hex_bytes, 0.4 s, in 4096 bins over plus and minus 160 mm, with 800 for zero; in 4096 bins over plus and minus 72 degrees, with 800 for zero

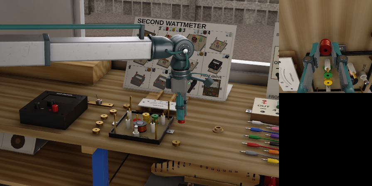R 143 646 1409, 5 100 -2, -30 0 -95, 23. Base. Camera 702, 0 38 93, 100 -1 0

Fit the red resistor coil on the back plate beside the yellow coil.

41B80A5CD800800800DDE800800800
